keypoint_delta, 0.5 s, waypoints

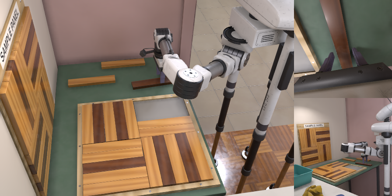R 67 936 1209, 0 100 0, -23 0 97, 57. Base. Camera 977, 0 67 75, 100 0 0

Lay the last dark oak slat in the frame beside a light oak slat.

R500518498496502524505500481
